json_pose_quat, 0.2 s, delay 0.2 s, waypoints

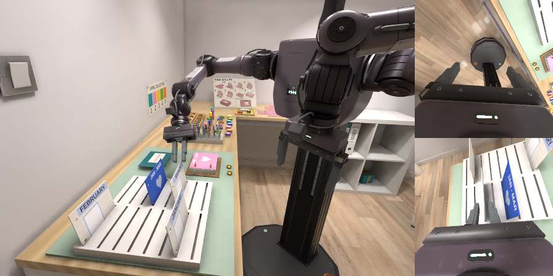R 499 -216 133, 41 59 -70, 69 -70 -19, 20. L 397 161 222, -15 -10 -98, -1 -99 10, 110. Base. Camera 839 348 465, -59 -72 -36, -78 63 3
{"right": {"position": [0.499, -0.216, 0.133], "rotation": [0.224, -0.865, -0.317, -0.317], "gripper": 0.020}, "left": {"position": [0.397, 0.161, 0.222], "rotation": [0.050, 0.996, -0.009, -0.076], "gripper": 0.110}, "base": [0.000, 0.000, 0.000]}

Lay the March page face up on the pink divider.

{"right": {"position": [0.495, -0.212, 0.108], "rotation": [0.229, -0.866, -0.315, -0.313]}}
